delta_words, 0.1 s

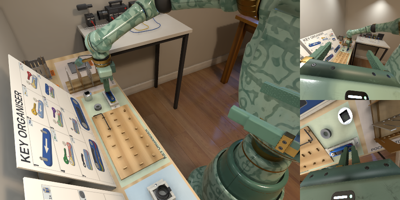R -177 531 636, 0 100 0, -36 0 93, 10. L 179 223 236, -67 7 74, 74 12 66, 110. Base. Camera 577, 1 69 73, 100 -1 0

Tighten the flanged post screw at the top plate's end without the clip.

R right 1 ccw 6 L right 0
